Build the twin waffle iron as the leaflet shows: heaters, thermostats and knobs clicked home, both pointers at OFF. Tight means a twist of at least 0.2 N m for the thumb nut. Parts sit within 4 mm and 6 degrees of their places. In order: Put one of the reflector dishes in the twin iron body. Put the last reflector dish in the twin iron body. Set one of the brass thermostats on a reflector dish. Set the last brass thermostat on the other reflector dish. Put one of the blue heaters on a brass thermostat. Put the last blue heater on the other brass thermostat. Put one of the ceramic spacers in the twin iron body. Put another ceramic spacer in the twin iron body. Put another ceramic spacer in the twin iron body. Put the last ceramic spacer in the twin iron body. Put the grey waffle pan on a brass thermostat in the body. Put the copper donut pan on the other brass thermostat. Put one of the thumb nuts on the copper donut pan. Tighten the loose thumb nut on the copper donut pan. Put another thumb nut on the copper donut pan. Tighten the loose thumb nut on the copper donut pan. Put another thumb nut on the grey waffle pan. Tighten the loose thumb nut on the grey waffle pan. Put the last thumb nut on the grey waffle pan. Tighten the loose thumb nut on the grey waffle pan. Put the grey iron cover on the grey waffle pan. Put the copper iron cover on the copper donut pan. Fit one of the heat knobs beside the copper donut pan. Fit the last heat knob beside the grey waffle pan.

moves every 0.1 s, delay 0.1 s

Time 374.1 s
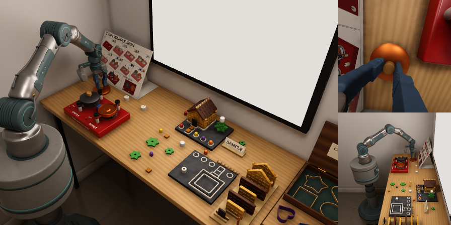C540 R399784645500600500422500438026e378661573

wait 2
R500486499
R500471498
R501453495
R503444489
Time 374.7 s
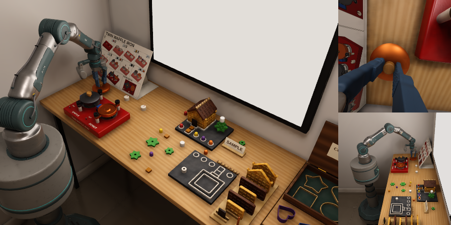C540 R399775645500600500422500438026e378655570

R506443479
R510448468
R513459457
R515468450
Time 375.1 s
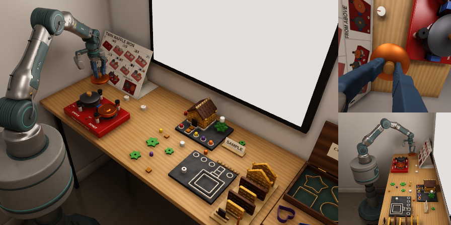C540 R403755633500600501422501438026e377638557

R516479444499501501500
R517486442
R518492440
R518495440
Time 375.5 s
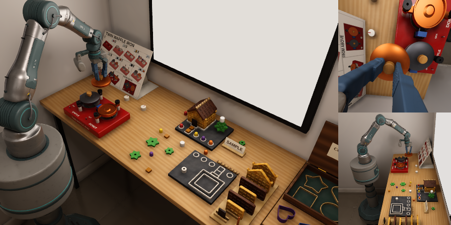C540 R409749611499600501421500438026e379625543

R517498440
R517500441
R517502441
R517503444
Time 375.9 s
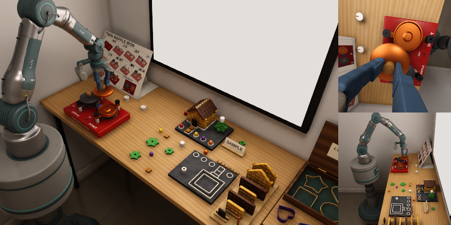C540 R416749588499600501421500438026e382617530

R515506451499500500500
R512509460
R507512475
R503513487
